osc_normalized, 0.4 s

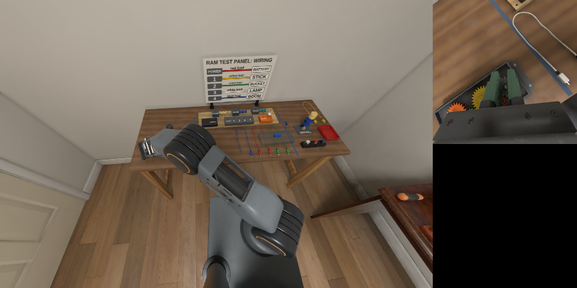R 467 405 86, 67 -26 -70, -36 -93 -1, 13. Base. Camera 12 167 724, 58 0 -82, 1 -100 0

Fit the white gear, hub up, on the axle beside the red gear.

[0.001, 0.001, -0.061, 0.000, 0.000, 0.000, 1.00, 0.000, 0.000, 0.000]
